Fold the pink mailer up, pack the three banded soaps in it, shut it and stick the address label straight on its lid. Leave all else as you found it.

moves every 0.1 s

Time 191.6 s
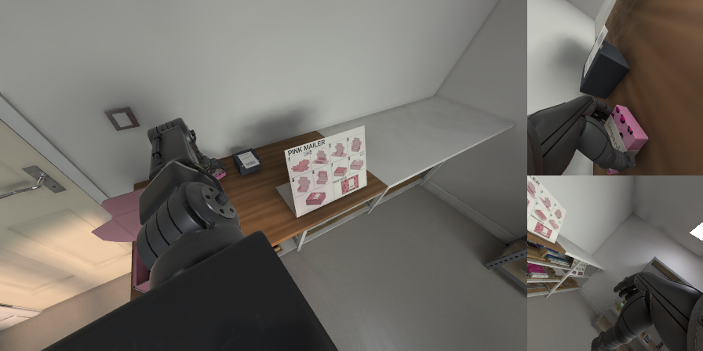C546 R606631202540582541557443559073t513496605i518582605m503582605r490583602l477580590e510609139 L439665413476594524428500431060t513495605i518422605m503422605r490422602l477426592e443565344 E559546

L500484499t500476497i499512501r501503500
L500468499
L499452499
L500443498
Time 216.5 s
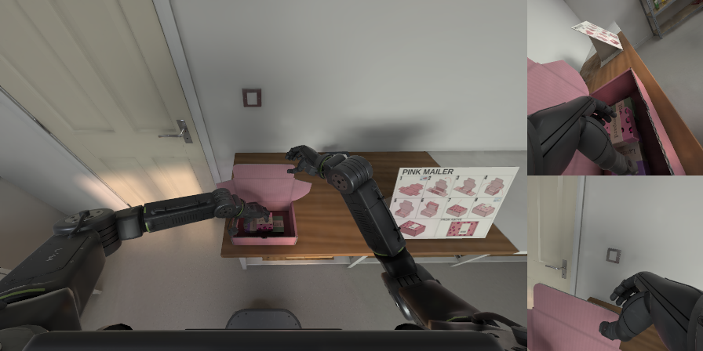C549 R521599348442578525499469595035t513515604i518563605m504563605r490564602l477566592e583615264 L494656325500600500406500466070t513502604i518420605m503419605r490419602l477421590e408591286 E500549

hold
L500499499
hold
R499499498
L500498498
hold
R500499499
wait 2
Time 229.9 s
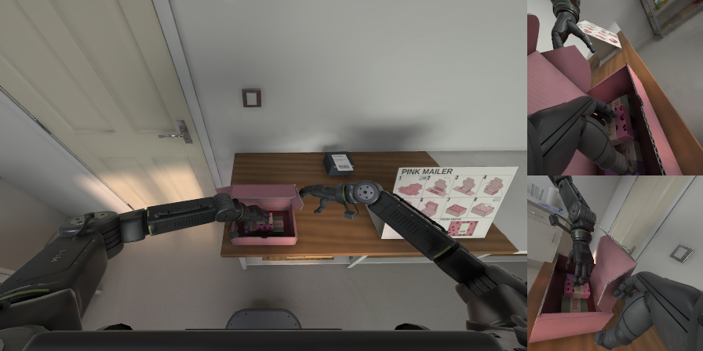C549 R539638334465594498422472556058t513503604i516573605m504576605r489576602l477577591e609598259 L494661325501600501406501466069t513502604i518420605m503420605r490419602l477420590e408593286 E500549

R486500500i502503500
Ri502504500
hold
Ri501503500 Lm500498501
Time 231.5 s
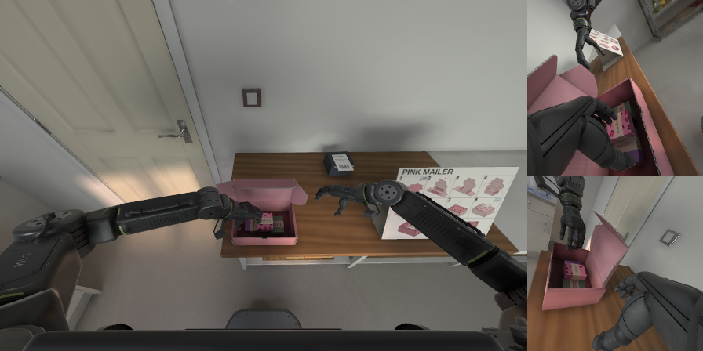C549 R558636330475597495428485567070t513498604i518582605m503581605r489580602l477581589e618587251 L486645318500600501406500466058t513495605i518425605m503424605r490424602l477423591e397585281 E500549

R502501453505482488500 L470485474
R497503451505480488500 L466488478
R494503451505479488500 L463491481
R492503451504480488500 L462493484
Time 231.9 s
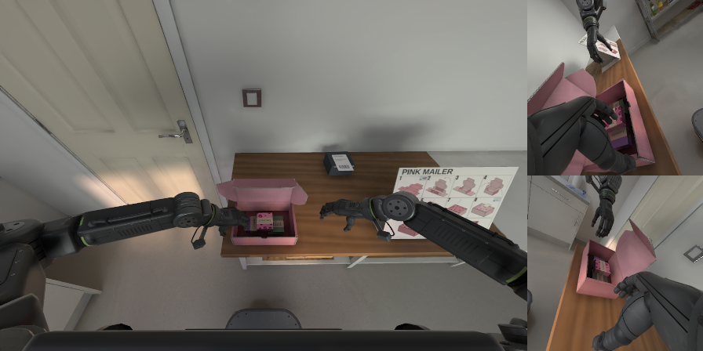C549 R560637316488599497415492552070t513498604i517580605m503581605r489580602l477581589e624578245 L476640311500600500406500466061t513497604i518424605m503424605r490424602l477423591e387579273 E500549

R477502460503484490500 L461495484
R457501472502489494500 L462495485
R440500486 L461495485
R433500495 L461495486
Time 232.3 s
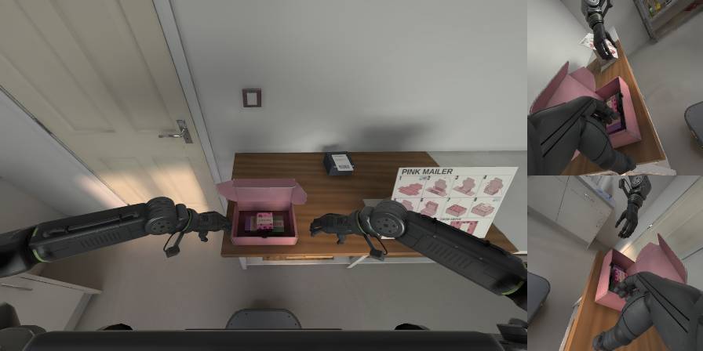C549 R547638303500600500406500535069t513498604i517580605m503581605r489580602l477581589e622583246 L461638305500600500406500466061t513497604i518424605m503424605r490424602l477423591e379571262 E500549

R437502509500499500500 L466494496499496498500
R444505523 L473494509497491496500
R450509534 L480493520496486494500
R453510540 L482493525495485494500
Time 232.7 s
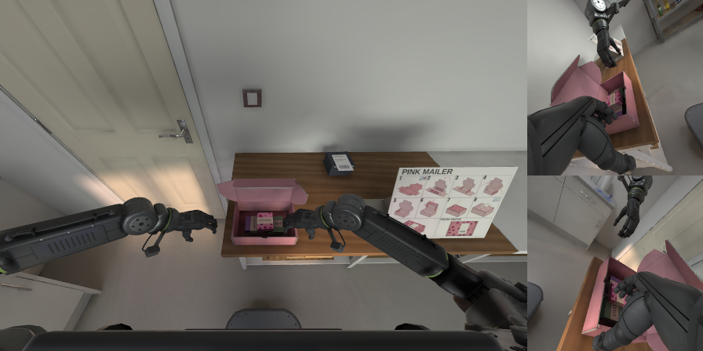C549 R527639310500600499406500534070t513498604i517580605m503581605r489580602l477581589e607601258 L451636307504600498410503457061t513497604i518424605m503424605r490424602l477423591e375566255 E500549

R455514540 L483492526496484493500
R457518538 L482492526496484493500
R467529528 L483492525496484493500
R480542516 L483492525496484494500
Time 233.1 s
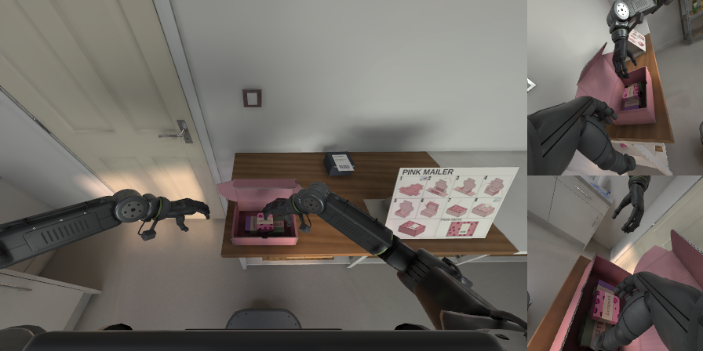C549 R511646323500600499406501534070t513498604i517580605m503581605r489580602l477581589e590608270 L445633316514599494420507440061t513497604i518424605m503424605r490424602l477423591e375564254 E500549

R493543507 L483492525496484494500
R500533501 L484492525496484494500
R503522499 L484493525496484493500
R502517499 L484492525497484493500e501498505
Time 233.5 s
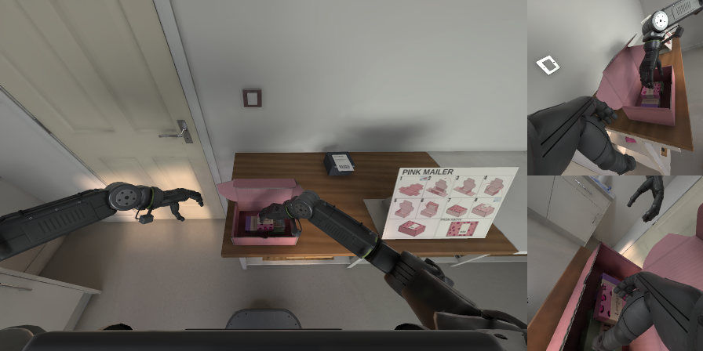C549 R509659325500600499406500534070t513498604i517580605m503581605r489580602l477581589e586612269 L439631326523597492434509425061t513497604i518424605m503424605r490424602l477423591e375564254 E500549

R501512499 L487494519498488495500
hold
hold
hold
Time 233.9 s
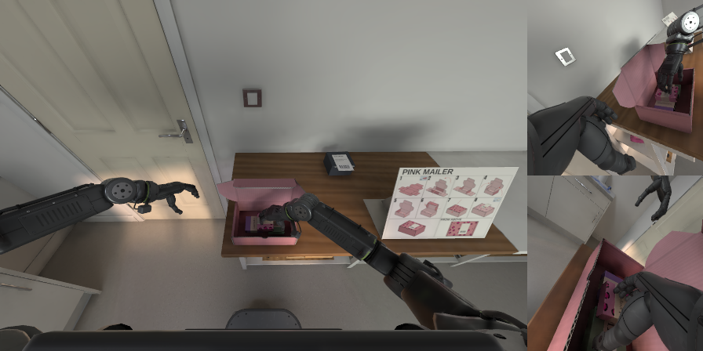C549 R509661325499600500406499534069t513498604i517580605m503580605r489580602l477581589e586612268 L436629331528596493443511419061t513497604i518424605m503424605r490424602l477423591e375564256 E500549

R502503499 L501499500500500500500
Rm501501501
L502500506
L508500524
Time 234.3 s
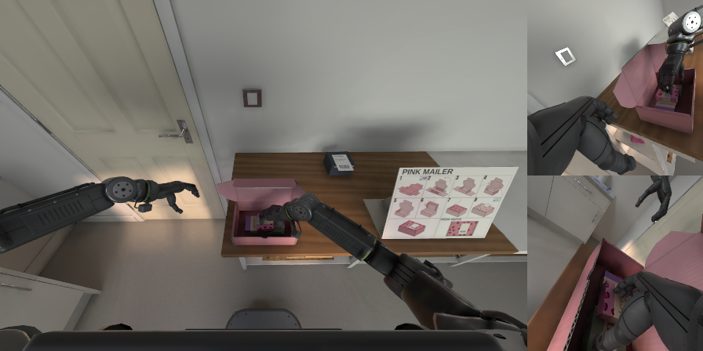C549 R509661326499600501406499534069t513498604i517580605m503580605r489580602l477581589e586612268 L436629333529596492443511419061t513497604i518424605m503424605r490424602l477423591e376564256 E500549

L517502541
L528509546
L536515539
Rm500502501 L540513523
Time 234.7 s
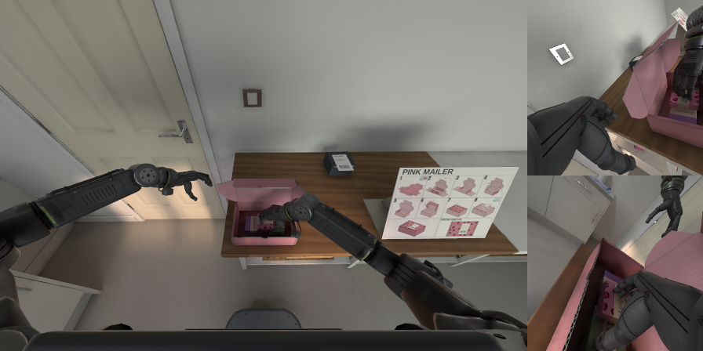C549 R509661325499600501406499534069t513498604i517580605m504580605r489580602l477581589e586612268 L445633347529595492443510419061t513497604i518424605m503424605r490424602l477423591e383571269 E500549

Rm499502502 L537508504
L526504485502502500500e502498504
L515503472504506499500e494497491
L510504466506511498500
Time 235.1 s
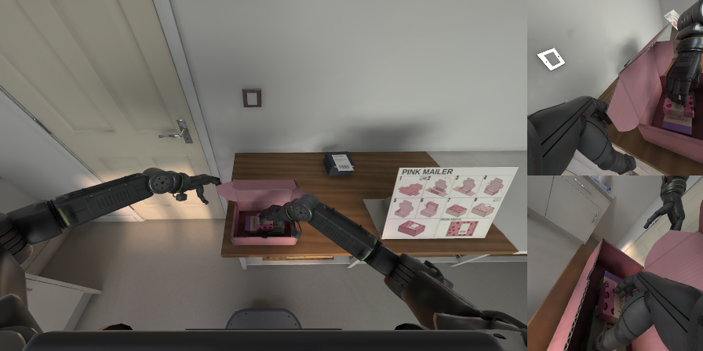C549 R509661325499600501406498534070t513498604i517580605m503581606r489580602l477581589e585612268 L454635342529596493439513421061t513497604i518424605m503424605r490424602l477423591e385572273 E500549

L511506466508515497500
L517506472509517495500
L523505480509519495500
L529504490509519494500
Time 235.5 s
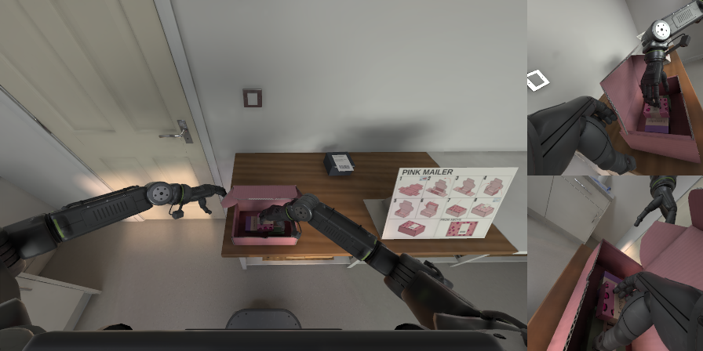C549 R509661326499600501406498534069t513498604i517580605m503579606r489580602l477581589e586612268 L460637334533594498426524438060t513497604i516426605m503424605r490424602l477423591e384575268 E500549

Rm500503500 L530503497508518495500i502499500
Rm500504500 L521502500505511496500i502498500
Li502497500
Li502497500
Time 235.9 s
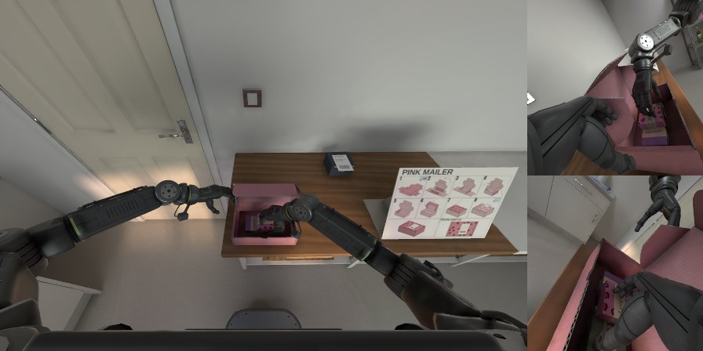C549 R509661325499600501406498534069t513498604i517580605m504580605r489580602l477581589e586612268 L466638334537593499420531449059t513497604i518425605m503426605r490424602l477423591e387580270 E500549

L502499499500501500500
Li501498500
hold
Li500498500m501498500
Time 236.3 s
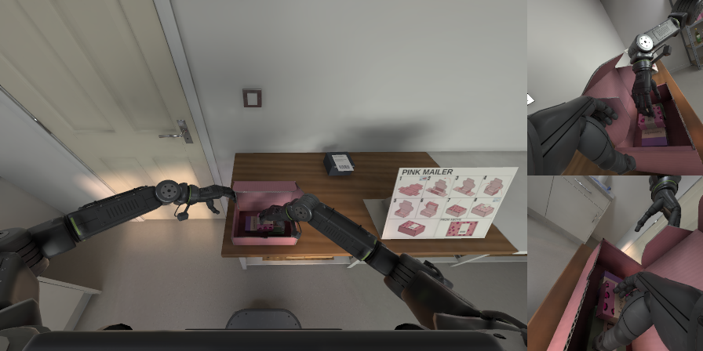C549 R509661325499600501406499534069t513498604i517580605m503580605r489580602l477581589e586612268 L466638334537593499420531449060t513497604i519425605m503425605r490424602l477423591e387581270 E500549

Rm500504501 Li500498500
R503497498 L498499499499498501500t500503500i500494499m501494499r500497500l500498499
R506477496 L489498499496493503500t500505500i500492499m501492499r500495500l500497499
R512459491 L479497501494488504500i500492499m501492499
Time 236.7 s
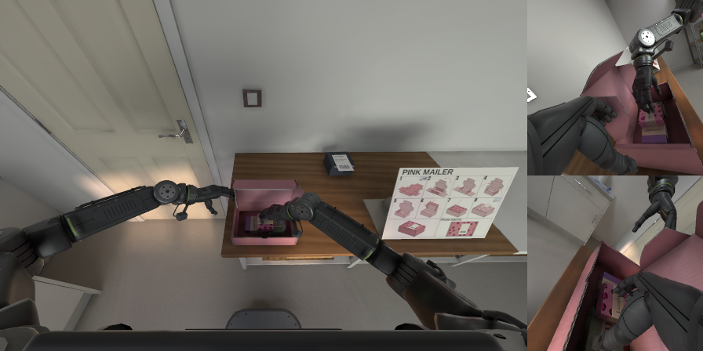C549 R510657324499600500406499534071t513498604i517580605m503584606r489580602l477581589e587612268 L464638333535594498422528445069t513501604i518420605m504419605r490420602l477420590e386579269 E500549

R523454479m500498499 L472495505493485505500m500498500
R534461469m500497499 L467494507493485505500i499496500m499501501l500499500
R544468466500501501500 L460492504494488504500m499502501e488482489
R550472474501503503500m500499500 L458489501497492502500i500503500e487483484
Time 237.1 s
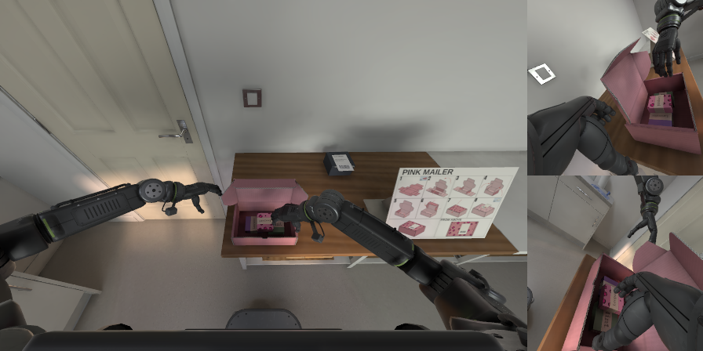C549 R520644316499600501406499535070t513498604i517580605m503581605r489580602l477581589e600606262 L453636335531595496430520431073t513502604i518414605m503418605r490419602l477419590e382573266 E500549

R554476493502505507500 L469481498504498498500i500505500m500501500
R556479512503506509500 L486473498509504495500
R557481525504507511500 L500469499513509494500
R553480529504507513500 L508470501513511493500
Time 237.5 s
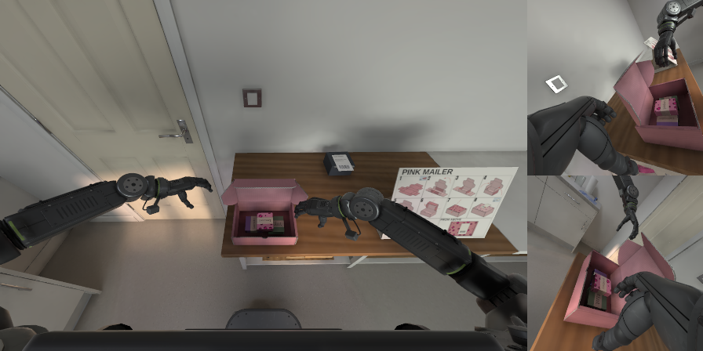C549 R539636318490599505409489540070t513498604i517580605m503581605r489580602l477581589e614594254 L446628336535594503430529435070t513502604i518419605m503419605r490419602l477420590e378569260 E500549

R542476530504504516500 L512475503513511492500
R528472529504501519500 L514480504511512490500
R514469528503497521500 L515484506510512489500
R504468527503495521500 L515487508509513488500
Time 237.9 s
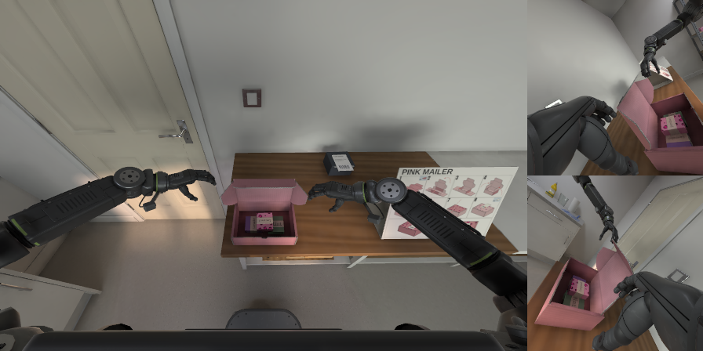C549 R549627329469594509415468542070t513498604i517580605m503581605r489580602l477581589e617590252 L450620337546588510425545451070t513502604i518419605m503419605r490419602l477420590e379573260 E500549

R498470525503493521500 L515490509509513488500
R494475523503492521500 L516493508508513488500
R490484519504490520500 L517496507507513488500
R486492516505488519500 L517499505506513488500e522528516
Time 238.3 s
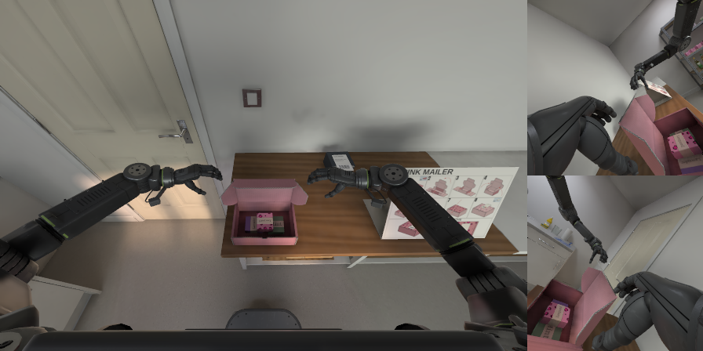C549 R546618338442581507424443530070t513498604i517580605m503581605r489580602l477581589e610597258 L457616341562578509427562470070t513502604i518419605m503419605r490419602l477420590e384581265 E500549

R483499514505487517500 L517502504505514488500e526531516
R483501512505488515500 L515504502504512490500e526529515
R488501507503493510500 L510503501502508493500
hold
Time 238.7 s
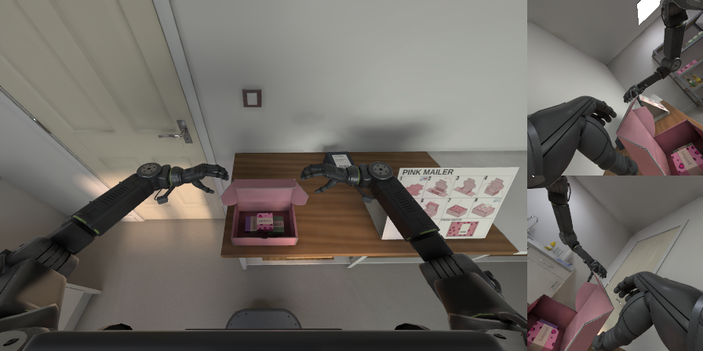C549 R541617342429570503431429518070t513498604i517580605m503581605r489580602l477581589e600603266 L462617342571570504431571482070t513502604i518419605m503419605r490419602l477420590e392590269 E500549

hold
hold
hold
hold
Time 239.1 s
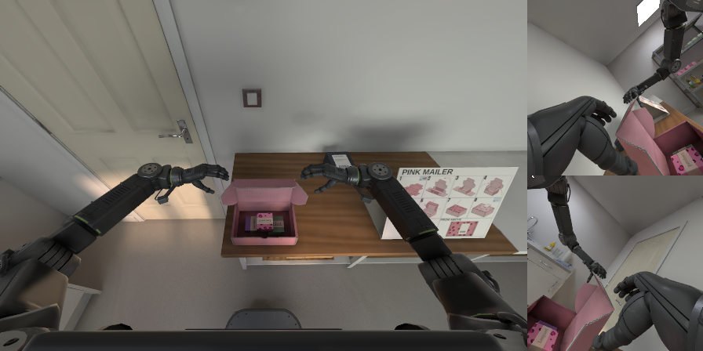C549 R541617342429570503432429518070t513498604i517580605m503581605r489580602l477581589e599603267 L462617342572570503432571483070t513502604i518419605m503419605r490419602l477420590e392591270 E500549

hold
R500501500 L499501500
hold
L500500499
hold
